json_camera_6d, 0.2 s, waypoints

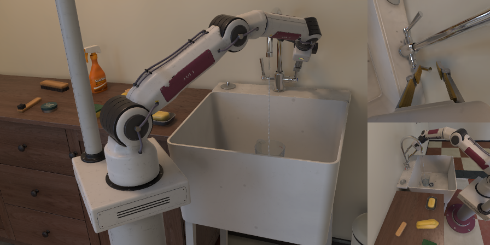R 451 -242 1706, 12 23 96, 18 -96 21, 47. Camera 988, -8 -90 -43
{"arm": {"position": [0.451, -0.242, 1.706], "rotation": [-0.975, -0.149, 0.162, 0.182, -0.961, 0.209], "gripper": 0.047}}

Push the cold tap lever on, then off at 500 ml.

{"arm": {"position": [0.457, -0.245, 1.722], "rotation": [-0.977, -0.140, 0.163, 0.168, -0.971, 0.173], "gripper": 0.047}}
